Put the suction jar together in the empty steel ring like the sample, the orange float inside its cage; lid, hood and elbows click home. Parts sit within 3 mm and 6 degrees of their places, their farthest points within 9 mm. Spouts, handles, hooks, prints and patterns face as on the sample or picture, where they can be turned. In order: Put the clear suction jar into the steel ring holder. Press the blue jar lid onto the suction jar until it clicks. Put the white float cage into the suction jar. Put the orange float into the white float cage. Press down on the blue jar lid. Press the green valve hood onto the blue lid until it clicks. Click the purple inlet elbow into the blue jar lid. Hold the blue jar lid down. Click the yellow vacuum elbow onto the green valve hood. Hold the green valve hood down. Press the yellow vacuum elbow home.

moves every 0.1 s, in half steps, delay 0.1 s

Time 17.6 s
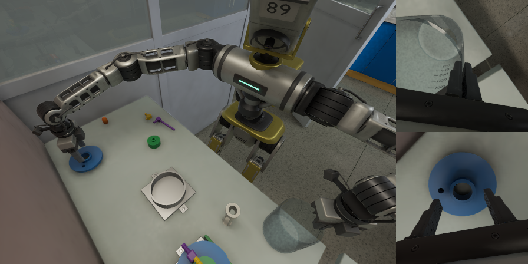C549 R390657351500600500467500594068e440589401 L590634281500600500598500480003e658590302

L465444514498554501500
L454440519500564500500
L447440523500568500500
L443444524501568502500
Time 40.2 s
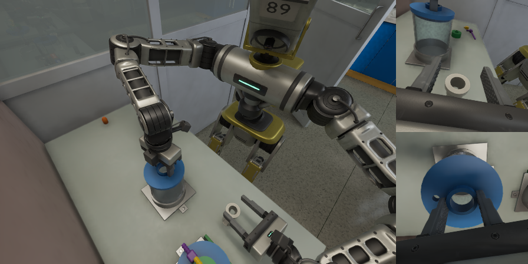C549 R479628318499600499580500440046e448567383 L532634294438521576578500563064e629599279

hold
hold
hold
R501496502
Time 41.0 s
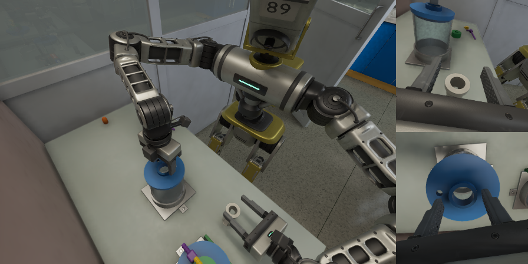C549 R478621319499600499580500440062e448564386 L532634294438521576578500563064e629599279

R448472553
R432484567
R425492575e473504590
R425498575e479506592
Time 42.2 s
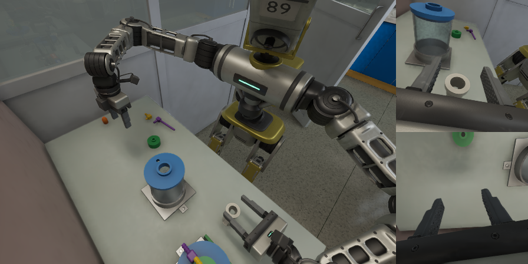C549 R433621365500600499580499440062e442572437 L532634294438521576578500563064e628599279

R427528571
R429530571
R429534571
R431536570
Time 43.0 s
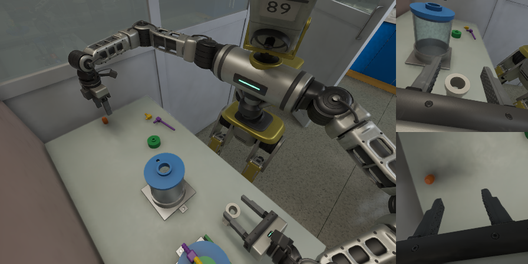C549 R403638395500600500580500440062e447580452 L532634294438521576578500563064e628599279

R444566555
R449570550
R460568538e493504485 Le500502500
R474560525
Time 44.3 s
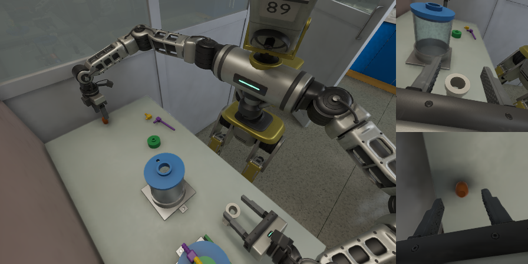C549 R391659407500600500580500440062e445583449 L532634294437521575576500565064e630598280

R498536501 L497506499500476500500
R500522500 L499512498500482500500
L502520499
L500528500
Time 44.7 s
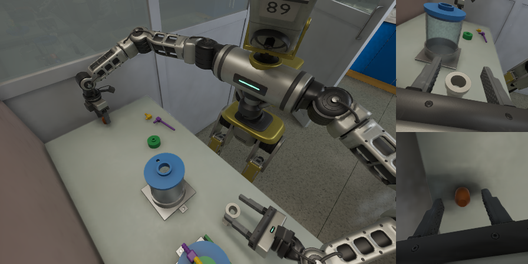C549 R391666407500600500580500440062e445584448 L532636294427521565566500575064e635598282

L500528500
L500520500
L500510500
hold
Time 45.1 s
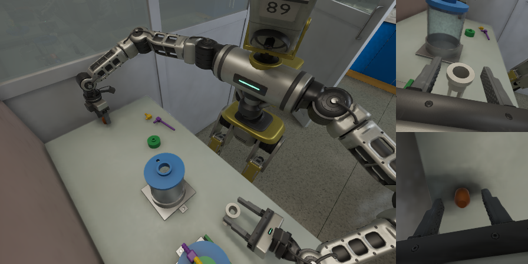C549 R391665407500600500580500440062e445584448 L532641294427520565566500575064e633600282

hold
hold
R500500500500500500460 L500500500500500500460
R500500500500500500460 L500500500500500500460
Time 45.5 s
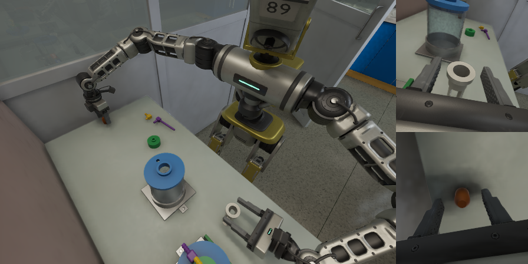C549 R391665407500600500580500440056e445584448 L532641294427521565566500575044e633600282

R500500500500500500462 L500500500500500500460
L500500500500500500490
L500500500500500500490
L500500500500500500490
R500492500500500500493 L500490500
R500474500500500500504 L500474500
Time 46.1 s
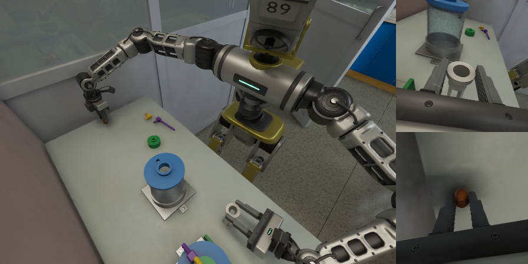C549 R391665407500600500580500440023e445584448 L532641294427521565566500575043e633600282

R507456497497500495500 L494458505498500496500
R518446492492500488500 L483450517493500490500
R532436483486500484500 L466450536486500484500e496470491
R552426474484502479500 L448452555482500480500e478470482
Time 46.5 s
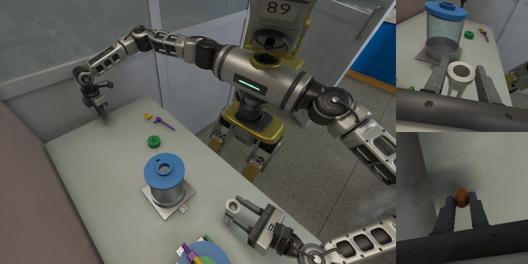C549 R393656406505600496580494440023e447582451 L529632296428527564566500575043e634595281

R565422465480502476500 L439454568480500476500
R571424463479502474500 L434458572480498476500
R573426464481502474500 L432460571480498476500
R573426464481502474500 L432462571480500476500
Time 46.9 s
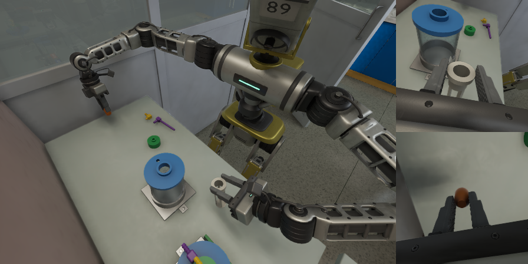C549 R407639398521596481576472441023e450581457 L516623311434547558566500575043e622588274

R574424461480502476500e507498510 L434462571480500476500e386430469
R574424461479502474500 L434462572480498476500e377414482
R573424464481502474500 L434460571480498476500
R571424463481502474500 L434460571480498476500
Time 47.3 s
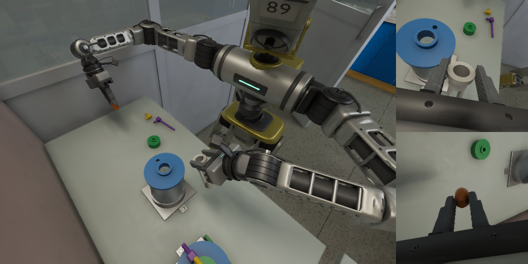C549 R423623390537587468568451446023e452581460 L502615326444567549566500575043e595572271

R573422462479502474500 L434460571480498476500
R573422464479502474500 L435460570481498478500
R572422464479500474500 L434458571481500478500
R571422463481500474500 L434458572480500476500e384434583
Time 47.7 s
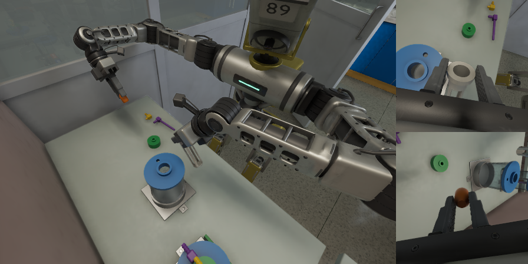C549 R438606382551573455557432454023e454581462 L488606341457582538566500575043e568555281

R573424462481502474500 L434458572480500476500e391442597
R574426461479502474500 L436458572481500478500e399456609
R572442460483500477500 L443462566482500480500
R563464460484500481500 L449468557485500483500
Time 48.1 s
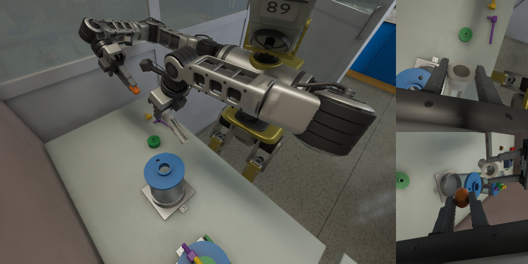C549 R454590374563556446543417464023e454581463 L474597357473593525566499575043e546546304

R544482471489502485500 L465478538490500489500
R520494486 L483490517496500495500
hold
hold
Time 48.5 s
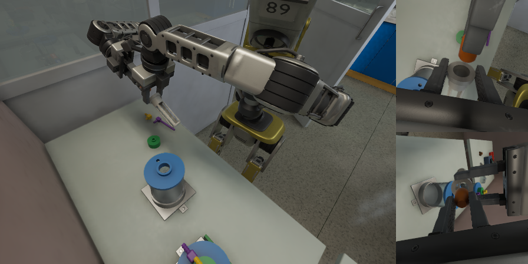C549 R462587369567547442535412469023e454581463 L468594364480596519566499575043e540545314

hold
hold
R513510490 L500500500
R523518478
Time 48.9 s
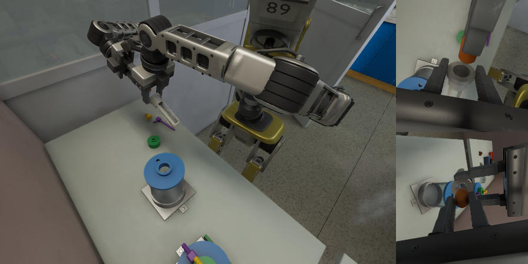C549 R462587368567547442535412469023e454581463 L468594363479596519566500575043e540545314

R521516479
R516510486
R516512488
R519514484
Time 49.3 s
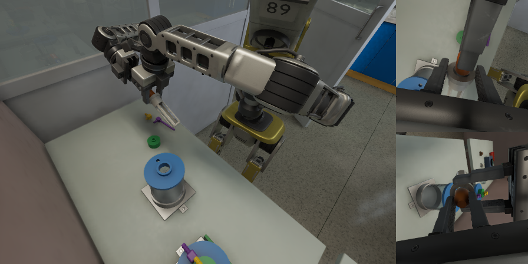C549 R466590364567547442535412469023e454581462 L468594363479596519566500575043e540545314

R514510487
hold
hold
hold
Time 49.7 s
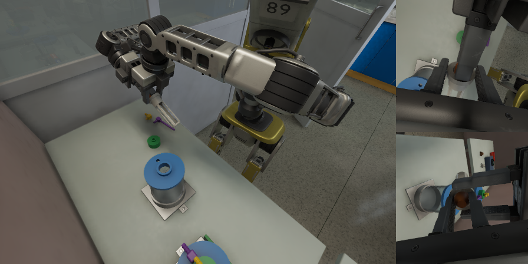C549 R469592362567547442535412469023e453581462 L468594363479596519566500575043e540545314

R500500500500500500521
hold
hold
hold
R491494509 L502502499
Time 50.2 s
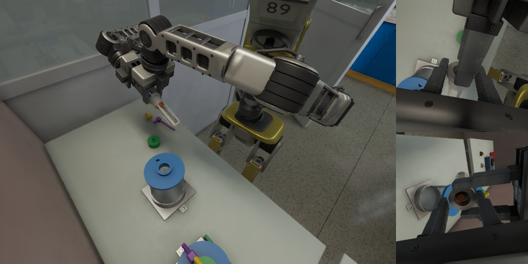C549 R469592362567547442535412469044e453581462 L468594363479596519566500575043e540545314

R473482523 L506504495
R463488530504500505500 L508504485504500505500
R464512532513500514500 L511502473512502512500
R472546526520500524500 L514498458521502521500
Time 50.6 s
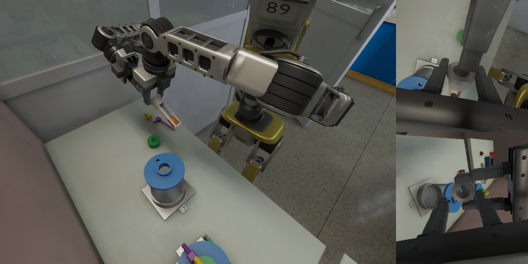C549 R463590367565550443538413467044e454581463 L469594361477595521566500575043e543546307

R483580517525500530500 L516492444529504529500
R492602511529500535500 L514492436532504531500
R494608507530500537500 L513492432531504534500
R495608509530500537500 L513492432531504534500
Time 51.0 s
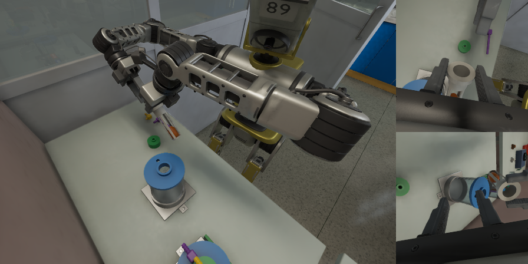C549 R460608371551573455555432452044e454581463 L472593349459582540568498573043e559555286

R496606511529500535500 L513490434530504532500
R493604510529500535500 L513490434532504531500
R493604510529500535500 L513490432531502534500
R493604510530500537500 L514492432531502534500
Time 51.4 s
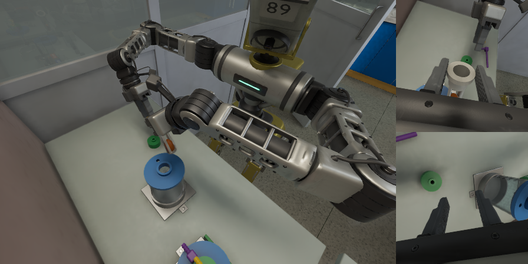C549 R459631373530592474569460440044e451582458 L475591335443557558570498571043e574574274

R492602511530500537500e469504448 L515496433531502534500
R491592509527500534500e470506445 L512508441528502531500
R492578506522500527500e475508446 L507522459523502527500
R494552505516500519500 L503524479517502518500
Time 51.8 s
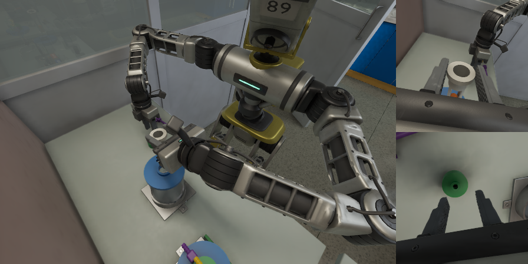C549 R457652375506600495576492435044e445583447 L478591321433529568571500570043e585595272

R497522504 L501512493
L500502500501500502500
hold
hold
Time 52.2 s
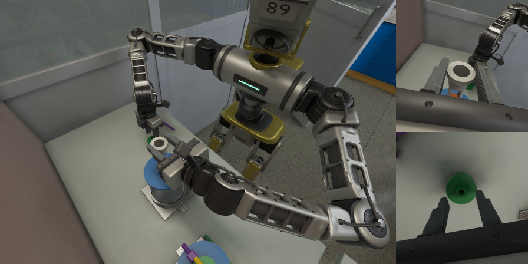C549 R457656376500600500576500435044e444584445 L478593320432521570572500570043e586599273

L501510502500498500500
L501518502500494500500
L500518500
L500514500
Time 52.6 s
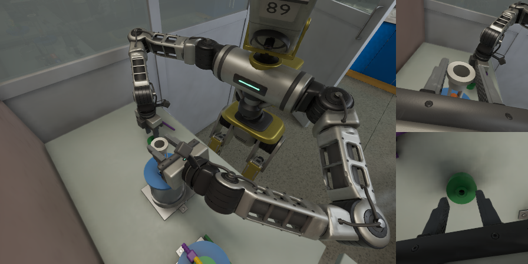C549 R457656376500600500576499435044e444584445 L478596320430521568570500572043e587600273

L500510500
hold
hold
hold
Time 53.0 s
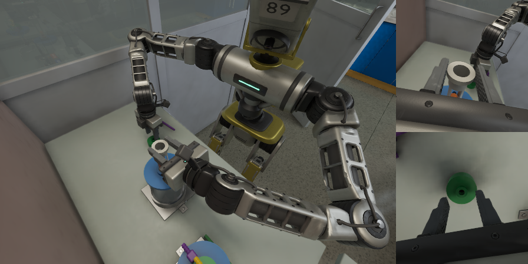C549 R457656376500600500576499435044e444584445 L478597320430521568570500572043e587600273

L499534498
L499568498
L500586500
L501582502
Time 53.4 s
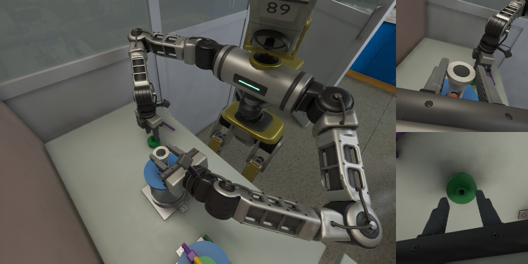C549 R457656376500600500576499435044e444584445 L478609320430521568570500572043e588607275

L501572502
L500558500e502524510
L502540499
L501526497
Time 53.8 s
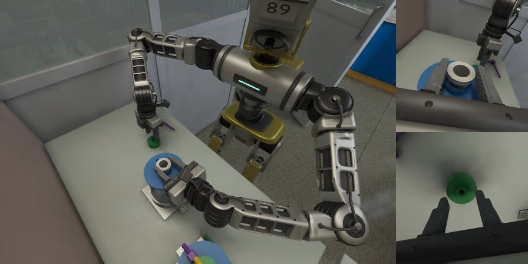C549 R457656376500600500576499435044e444584445 L478622320430521568570500572043e589613277

hold
hold
L500504500500500500515
hold
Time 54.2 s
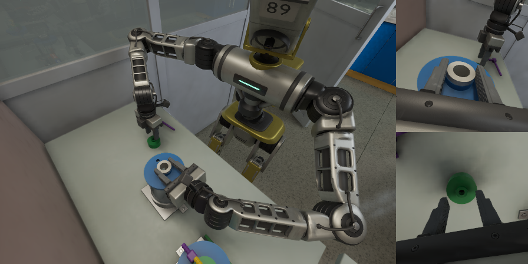C549 R457656376500600500576499435044e444584445 L478623320430520568570500572058e589614278

L500500500
hold
R500504500 L500494500
R500518500 L500478500
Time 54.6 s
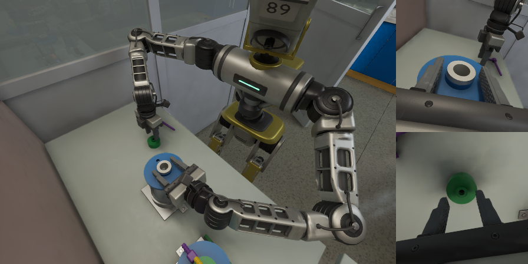C549 R457657376500600500576499435044e444584445 L478623320430520568570500572058e589614278

R500534500 L500464500
R500536500 L500472500
R500528500 L500490500
R499516498501500502500
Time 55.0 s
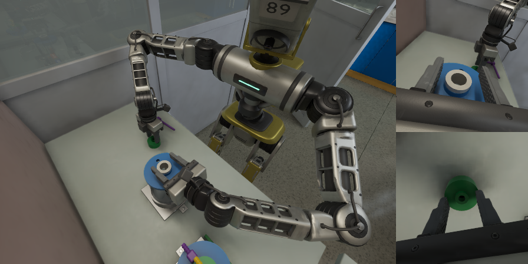C549 R457663376500600500576499435044e443586443 L478618320430520568570500572058e589611276

hold
R500500500500500500500
hold
R500498500500500500460
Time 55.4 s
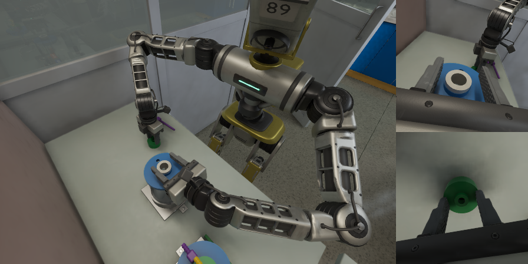C549 R457664376500600500576500435044e443586443 L478618320430520568570500572058e589612277

R500500500500500500460
R500500500500500500468
hold
R500498500 L504500498
R500482500 L517500485
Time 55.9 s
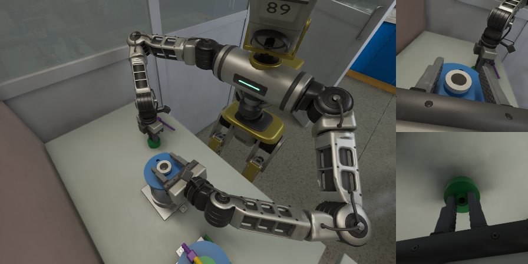C549 R457664376500600500576500435019e443586443 L479618320430520568570500572058e589612276

R500464500 L535500471
R502448495 L550498457
R506438489 L560500450
R508424479 L565500445
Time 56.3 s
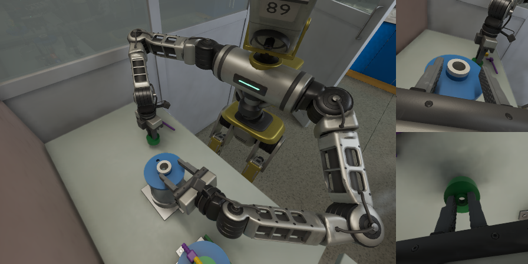C549 R457654374500600500576500435019e443584444 L488618311430520568570500572058e599611276

R512412470 L563500446
R515408462e489468457 L553500453
R516412455e487462449 L542502463
R519416447 L526500479
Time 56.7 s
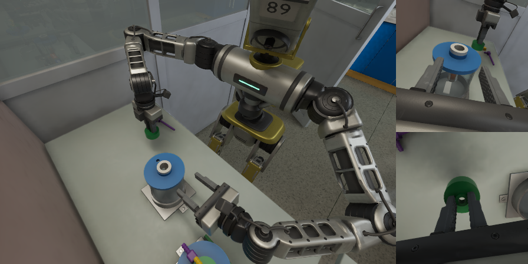C549 R460634367500600500576500435019e441577436 L500618301430520568570500572058e610610277

R524422443
R525428435
R527436430
R530442422
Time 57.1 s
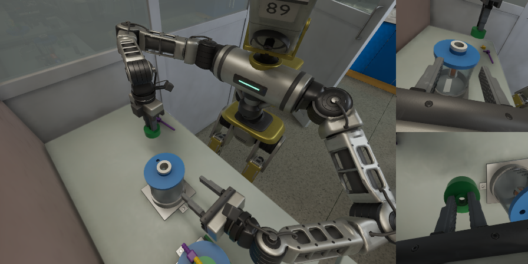C549 R466619353500600500576500435019e439570420 L501618300430520568570500572058e611610277

R534450418
R535462413
R536474411
R537490408
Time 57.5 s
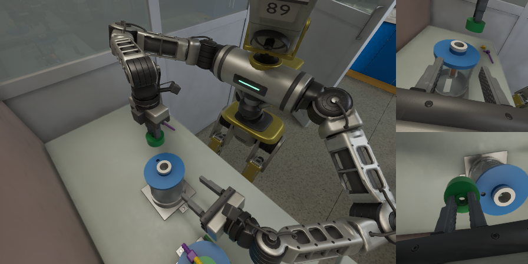C549 R473610334500600501576500435019e443564399 L501618300430520568570500572058e611610277

R536504411e533488414
R528522427
R518532450
R507526477
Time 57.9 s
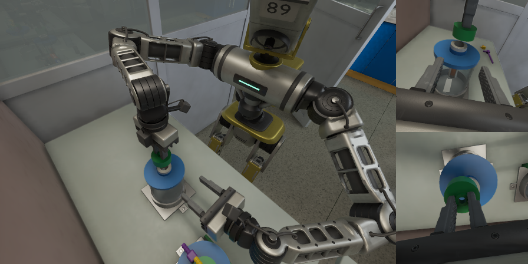C549 R479614319500600501576501435019e449564384 L501618300430520568570500572058e611610277

R501510493
hold
hold
R501514502
R503526501
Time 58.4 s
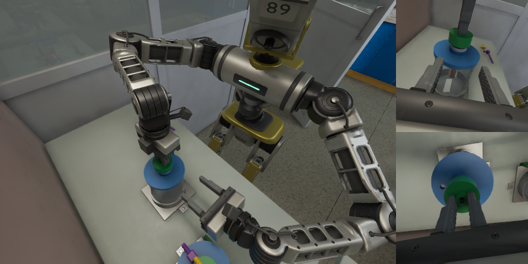C549 R479615318500600500576500435019e449565383 L501618300430520568570500572058e611610277

R503526501
R500516500
R500508500
hold
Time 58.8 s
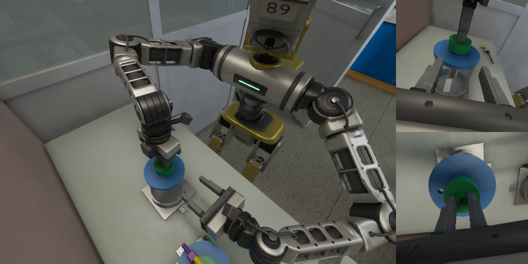C549 R480620318500600500576500435019e448567383 L501618300430520568570500572058e611610277

hold
hold
R500506500
R500512500
R500520500
